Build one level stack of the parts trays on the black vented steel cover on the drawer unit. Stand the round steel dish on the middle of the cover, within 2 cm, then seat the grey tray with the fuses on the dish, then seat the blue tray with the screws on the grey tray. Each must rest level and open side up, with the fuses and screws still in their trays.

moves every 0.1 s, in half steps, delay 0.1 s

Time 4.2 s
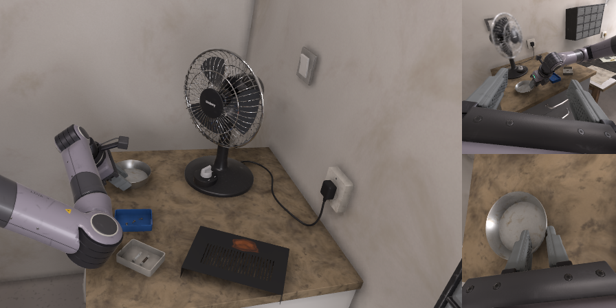C530 R451667485547577544545523413026e455639396 L366607487597508479477530407094e269660502

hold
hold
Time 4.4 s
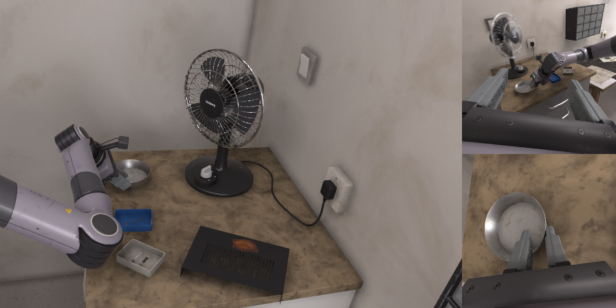C530 R451667485547577544545523413010e455639396 L366607487597508479477530407094e269660502

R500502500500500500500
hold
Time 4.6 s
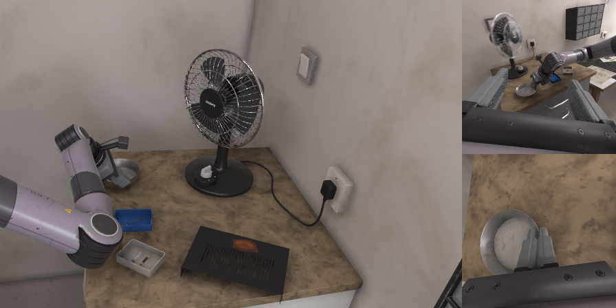C530 R450667485546577544545523414005e455639396 L366607487597508479477530407094e269660502

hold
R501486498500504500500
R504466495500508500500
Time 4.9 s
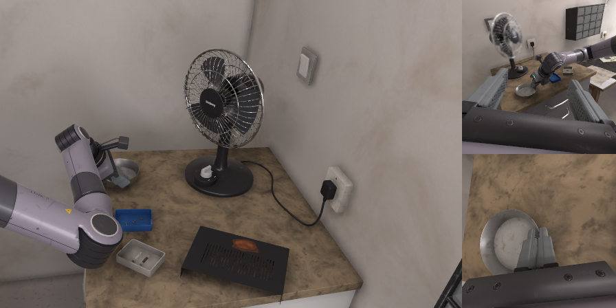C530 R450668485546577544545523414005e455639396 L366607487597508479477530407094e269660502

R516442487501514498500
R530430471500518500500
